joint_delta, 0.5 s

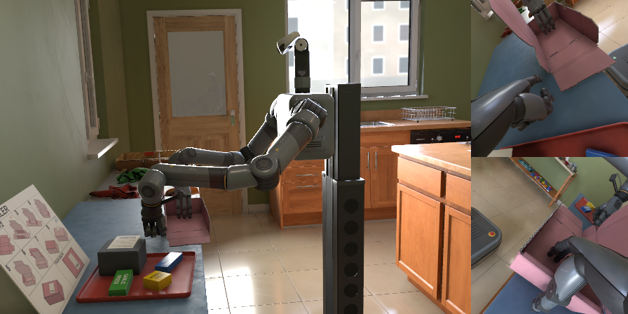R joints 26 28 -28 95 62 -86 -56, 526 -111 825, 2 -12 -99, -7 99 -12, 83, tips 17 -4 124, 28 97 125, 6 95 124, -17 97 121. L joints 38 41 -26 70 73 -82 -63, 614 304 836, -5 20 -98, -22 95 21, 0, tips 37 -81 87, 33 -143 97, 6 -41 65, -13 -37 59. Torso joints 679. Base. Camera 486 1763 1351, -9 -98 -16, -99 10 -4

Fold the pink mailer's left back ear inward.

R504497489488488502505504t500501500i500500500m500509501r500500500 L446492485630469500575500t500500500i500500500m500500500r500500500 B500500500
